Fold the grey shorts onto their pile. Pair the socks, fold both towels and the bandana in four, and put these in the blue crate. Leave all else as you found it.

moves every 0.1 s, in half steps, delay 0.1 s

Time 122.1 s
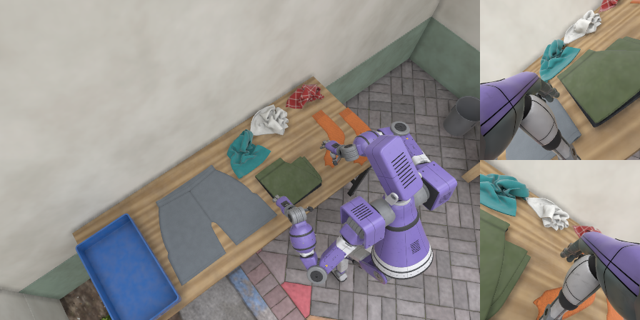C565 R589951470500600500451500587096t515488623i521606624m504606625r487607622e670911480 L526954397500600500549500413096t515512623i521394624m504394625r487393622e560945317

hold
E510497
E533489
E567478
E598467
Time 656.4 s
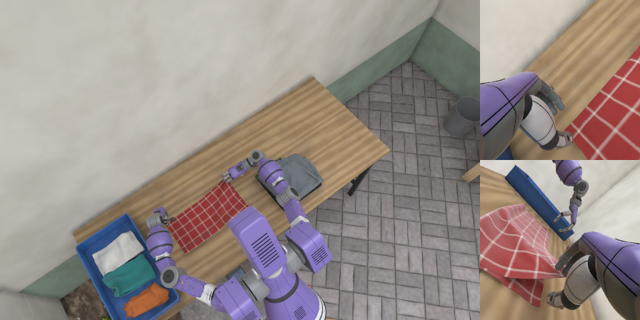C565 R454975448454589498425460447041t515519625i521575626m504575625r487575622e530934404 L367976390510598485530482406040t515481624i521426625m504426625r488425622e396917307

R502478497 L500478500504504501500
R501484498 L500482500503504500500
hold
R500498500
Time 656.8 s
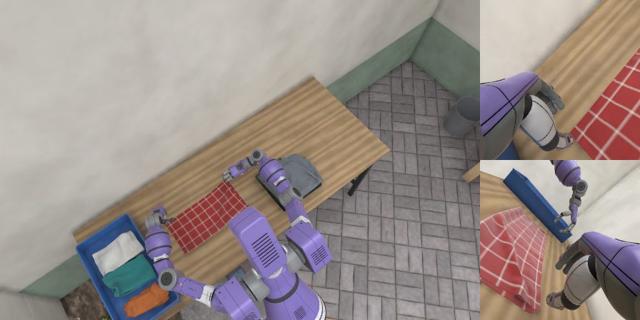C565 R454971447454589498425460447042t515518625i521576626m504576625r487576622e533934404 L367972390508599487528486405042t515482624i521425625m504424625r488424622e395915304

hold
hold
R500500497500500497500 L513500500500506500500
R496500495501500496500 L527500501502512501500
R494500491500502493500e509500502 L541500499503518500500
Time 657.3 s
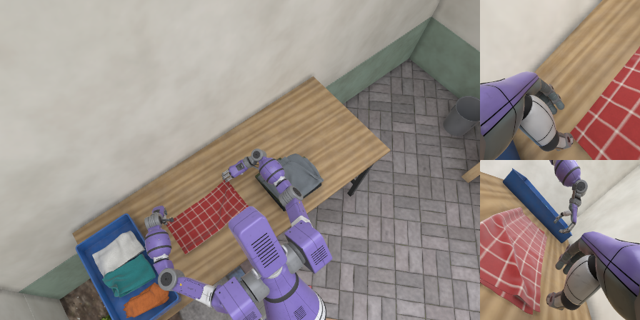C565 R454970447454589497425460447042t515518625i521576626m504576625r487576622e533934404 L368971390508599487526486405042t515482624i521425625m504424625r488424622e395915304

R493502487500504493500t500498500i500502500m500502500r500502500e513502500 L550502498503522500500t500502500i500498500m500498500r500498500
R492502484500504493500e510506497 L557502498503526500500
R492502484499502492500e507506498 L561502499501528498500
R492502484500502490500e506506499 L564502499502528497500
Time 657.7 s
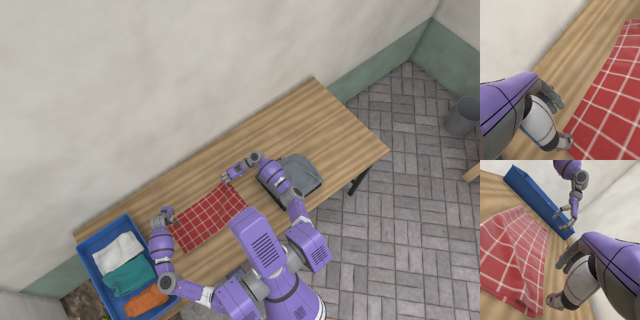C565 R453971444459591499422464448045t515517625i521577626m504577625r487577622e535934404 L378971390506599488511488401045t514483624i521423625m504423625r488423622e394916300

R491502486502504491500 L564502499504528498500
R492502484502504491500 L563500500503528500500
R492502484499502492500t500498500i500502500m500502500r500502500 L561502499503528500500t501503500i500497500m500498500r500497500
R491502486499502492500t500497500i500503500r500503500 L564502499504530498500m500497500
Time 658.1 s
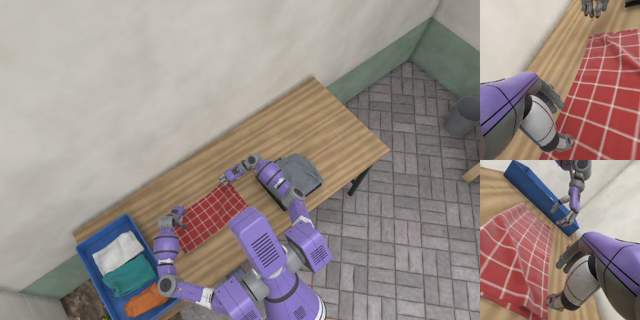C565 R451971441466594500419470450046t515517625i521577626m504578625r487578622e536936404 L392972390504599489489490401046t514484624i521423625m504422625r488422622e394918298

R491500486500504490500 L564504499502530497500
R492502484500504490500 L564504499501530498500m500499500e504502505
R492502484500504493500 L564502499503528500500
R491502486500504493500 L561500499503528500500
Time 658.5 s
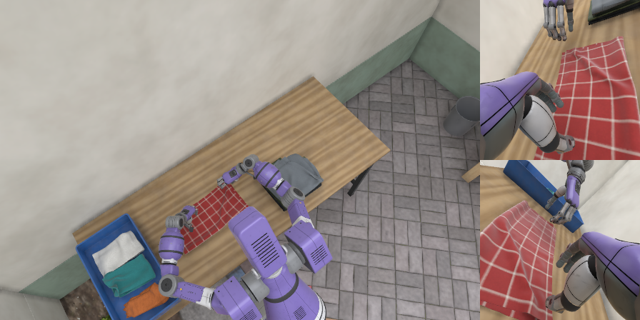C565 R450972438473596501415476452051t514514625i521580626m504580625r487581622e536936403 L406973389502600491467492406051t515486624i521420625m504420625r488419622e395920298

R491502486500502490500t501498500i500502500m500502500r500502500 L564502499503528500500t500503500i500498500m500498500r500497500
R491500486500502490500t501497500i500503500m500503500r500503500 L564502499504528498500i500497500m500497500
R492502484500504490500 L564502499504530498500
R492504484502504491500t500498500 L562502497503530500500m500499500
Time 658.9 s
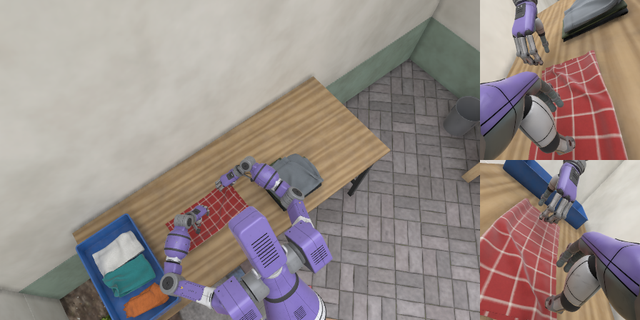C565 R448972435479598501413482454054t515512625i521582626m504581625r487582622e535936403 L419973389501600493448495415055t515488624i521418625m504418625r488417622e396922300

R491502486502504491500 L564502499501528498500
R491502486499502492500 L564502499501528498500
R492502484500502490500t500497500i500502500m500503500r500503500 L564502499503530500500t500502500i500498500m500498500r500498500
R492502484500504490500 L561502499503528500500t500503500i500497500m500497500r500497500e510504523
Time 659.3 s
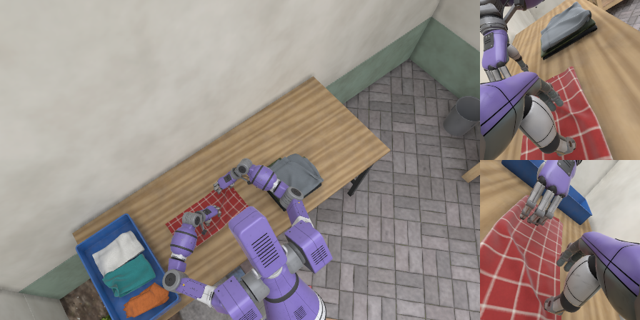C565 R446973431486599502411488457057t515511625i521583626m504582625r487583622e533935403 L433973389500600495431497428057t515489624i521417625m504417625r488417622e398924304

R492502484500504490500 L563500500504528498500e511502526
R491502483500504490500 L564500499504530498500r500499500
R491500486500504493500 L561502499503528500500
R491502488500502493500 L554504499503524500500
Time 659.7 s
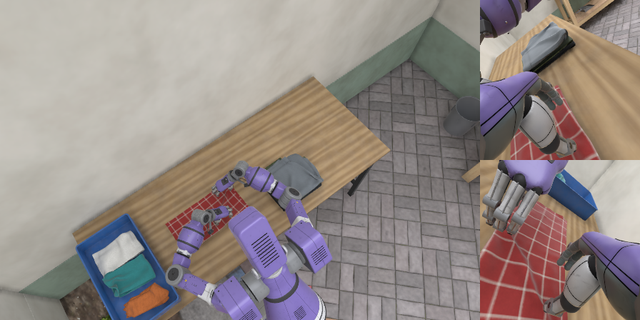C565 R445973428494600503409495459062t515508625i521585626m504585625r487586622e531935403 L447973389500600498416499445062t515492624i521414625m504414625r488414622e401925309

R494502491500502493500 L547502498503520500500
R496500492 L534500498501516498500
R496500492500500497500 L526500499501512498500
R498502496500500497500
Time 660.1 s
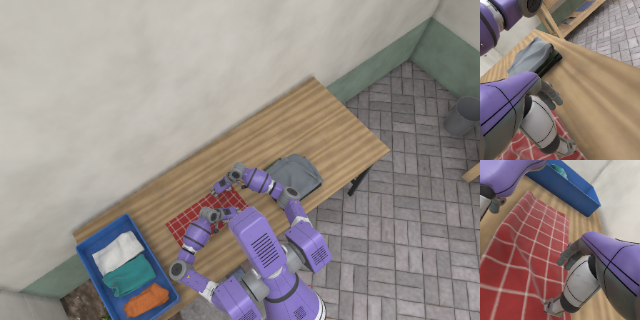C565 R443973426498600503408499461062t515508625i521585626m504585625r487586622e530935403 L457974388500600500409500459062t515492624i521414625m504414625r488414622e404927314

L503500500
hold
hold
B502499505
B506497518
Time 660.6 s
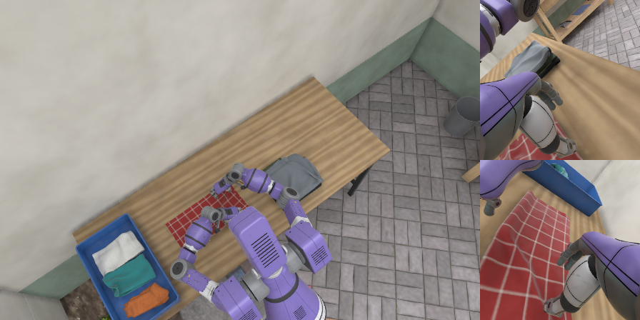C565 R443974425499600503408500461062t515508625i521585626m504585625r487586622e529935403 L459974388500600500408500461062t515492624i521414625m504414625r488414622e405927315

B512495536
B517493551
B520492559
B520492558
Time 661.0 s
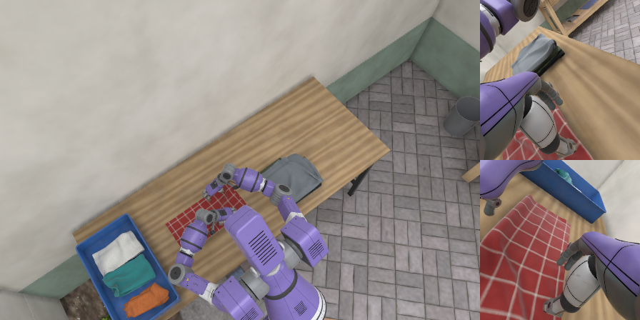C565 R430974422499600503412500452062t515508625i521585626m504585625r487586622e517935409 L449974387500600500412500452062t515492624i521414625m504414625r488414622e402927309

B517493550
B512495535
B506498516
hold
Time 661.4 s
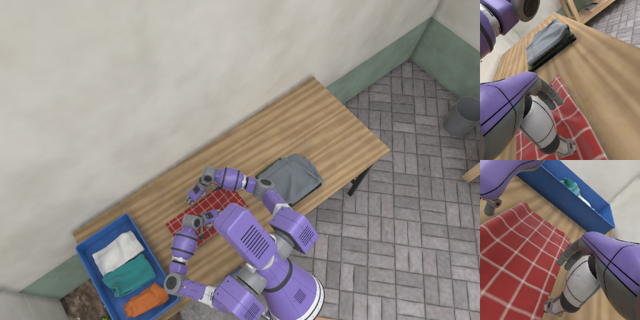C565 R409974416499600502420501440062t515508625i521585626m504585625r487586622e498935416 L433974384500600500420500440062t515492624i521414625m504414625r488414622e399927300

hold
hold
hold
hold
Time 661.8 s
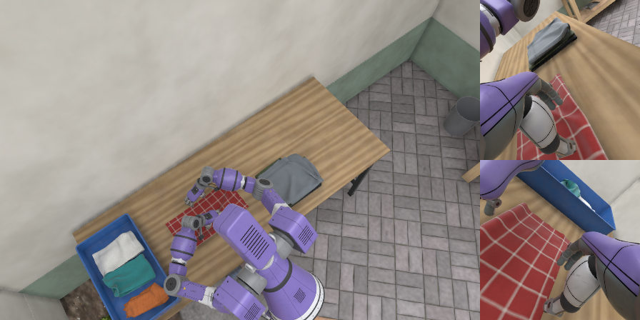C565 R409974416499600503421500439062t515508625i521585626m504585625r487586622e498935416 L433974384500600500421500439062t515492624i521414625m504414625r488414622e399927299

R500508500 L500508500
R502518499 L502518499
R502528499 L502528499
R502536499 L502534499
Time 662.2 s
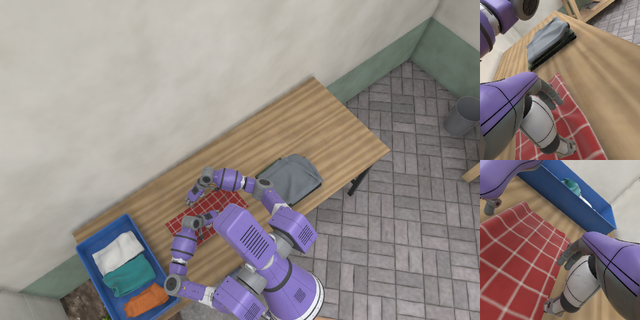C565 R409975416499600503421500439062t515508625i521585626m504585625r487586622e498935415 L433976384500600500420500439062t515492624i521414625m504414625r488414622e399928299

R502540496 L503540498
R502542496 L503542498
R502538499 L503538498
R503534500 L502534499
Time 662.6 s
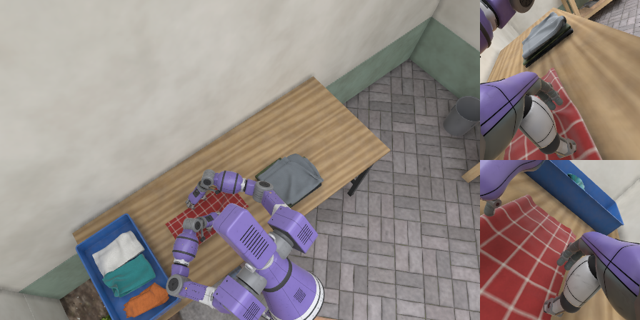C565 R409984415499600502421500439062t515508625i521585626m504585625r487586622e498938413 L433984383500600500421500439062t515492624i521414625m504414625r488414622e401932299

R502524499 L502524499
R502518499 L502518499
R500508500
hold
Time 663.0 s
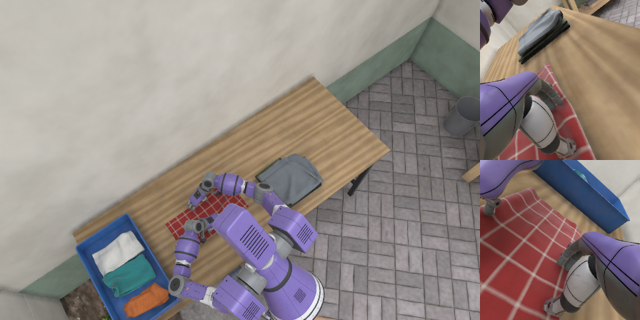C565 R410990415499600502421500439062t515508625i521585626m504585625r487586622e498940412 L434989383500600500420500439062t515492624i521414625m504414625r488414622e403934299

hold
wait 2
R500500500 L499502498
R500504500 L499504498
L500508500
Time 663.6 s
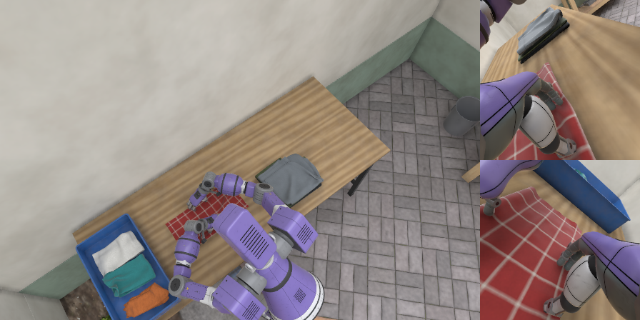C565 R410990415499600503421500439062t515508625i521585626m504585625r487586622e498940412 L434990383500600500421500439062t515492624i521414625m504414625r488414622e403934298

R500504500 L501508502
R500504500 L500508500
R500506500 L500508500
L500510500
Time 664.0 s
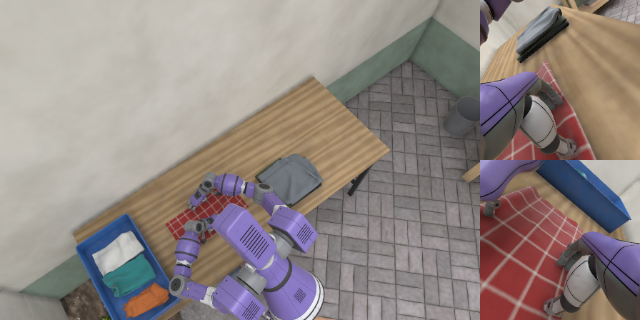C565 R410991415499600502421500439062t515508625i521585626m504585625r487586622e498940412 L434992383500600500421500439062t515492624i521414625m504414625r488414622e403935299

R500504500 L500510500
R500504500 L499510498
R498504501 L499510498498500501500
R498504501
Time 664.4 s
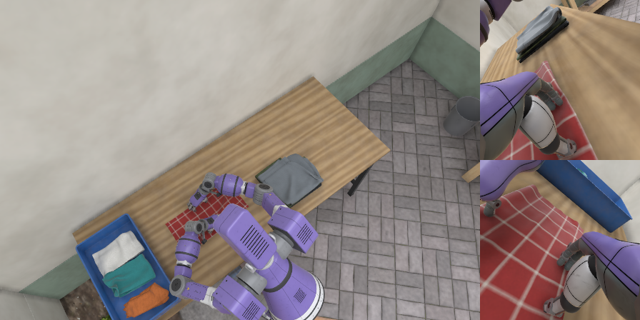C565 R410992415499600503421500439062t515508625i521585626m504585625r487586622e498941411 L434992383500600501421501439062t515492624i521415625m504415625r488414622e404936299

R498506501 L499508498t500499501i499500500
Ri499501500
R501506502500500500500
Rt500503500i500498500m500498500r500497500 Lt500496500i500503500m500503500r500503500
R500508500t500507500i500496500r500493500 Lt500492500i500505500m500502500r500506500
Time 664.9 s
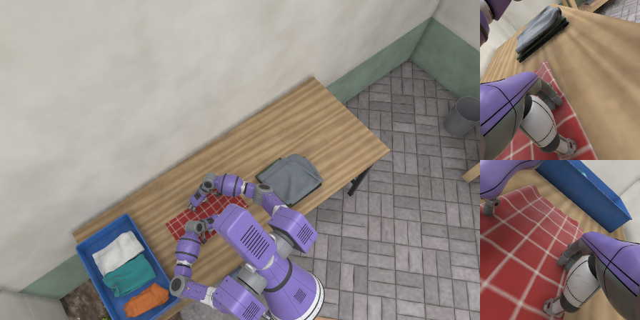C565 R410992415498600502421500439062t515508625i521585626m504585625r487586622e498941411 L434992383500600500421500439062t515492625i521415625m504415625r488414622e403935299

Rt501520498i500489499m500494499 Lt501479498i500512500m500506500
Rt502532495i499482498m500491499r500495500 Lt502466494i500519498m500510499r500504500
R501508502t503536491i499479496m501488498r500495500 Lt503466491i500520497m500512498r500505500
Rt502522494i500485497m501488499r500491500 Lt502480494i500516497m500512498r500509500
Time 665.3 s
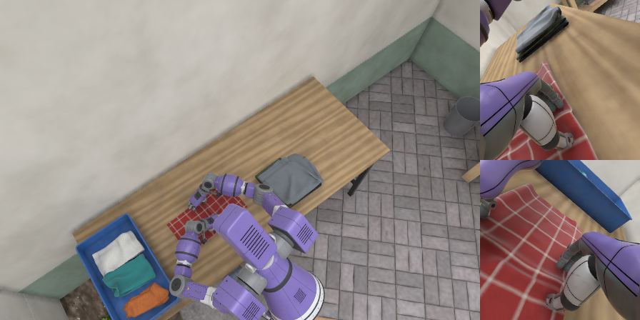C565 R409992415498600503421500439039t516523623i521575625m504579624r487580622e498941411 L434992383500600500421500439037t516475623i521424625m504420625r488420622e403935299

Rt500507498i500492499r500491500 Lt500495499i500508499m500507500r500510500
Rt499492503i500502501m500498501r500496500 Lt499508504i500499501m500501501r500505500
Rt498480506i500510503m499506502r500503500 Lt498520506i500490502m500494502r500497500
Rt498475506i501514503m499509502r500507500 Lt498525505i500485502m500491502r500493500
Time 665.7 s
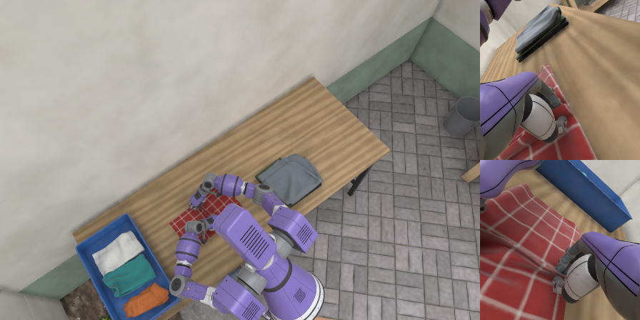C565 R409992415498600502421500439008t517542619i520562623m505568623r487571622e498941411 L434993383500600500421500439007t517458619i521438623m504432623r488429622e404936299

Ri501514503m500509502 Lt499520503i501485502m500491502
Rt499486501i501512501m500507501 Lt499515502i501487502m500492502
Rt500490500i500509500m500502500 Lt500511501i501491501
Rt500492500i500508500 Lt500509500i500493501m500496501
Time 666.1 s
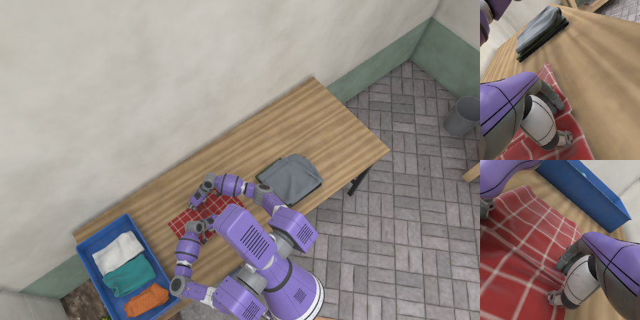C565 R409992415498600502421500439041t515520624i521575626m504578625r487577622e498941411 L434992383500600500421500439041t515480624i521424625m504424625r488423622e404936299

Rt500499500i500499500m500497500r500498500 Lt500501500i500501500m500501500r500502500
Rt501508500i500496500m500499500r500495500 Lt501490499i500504500r500505500
Rt501520497i500489499m500496499 Lt501477497i499510499m500505499
Rt503531492i500484497m500493498 Lt503467492i499517497m500508498
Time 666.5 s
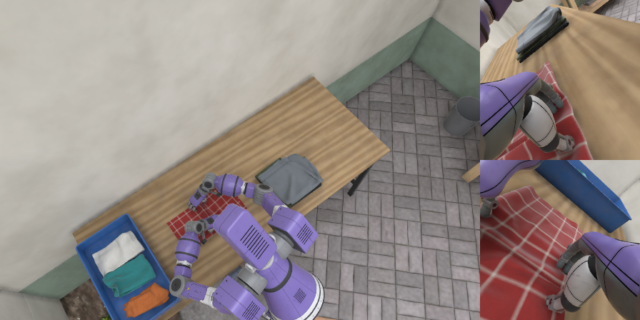C565 R409992415498600502421500439047t515516624i521578625m504577625r487576622e498941411 L434992383500600501421501439048t515485624i521421625m504423625r488424622e404936299

Rt504535488i500480495m500490497r500498500 Lt503465487i499521495m500510497
Rt502522492m500491498r500496500 Lt502478491i500516496m500509498r500504500
R500506500t500504500i500494499m500495500r500494500 Lt500497500i500505499m500505500r500506500
Rt499495504i500498501r500493500 L500506500t499506505i500501501m500502502r500507500
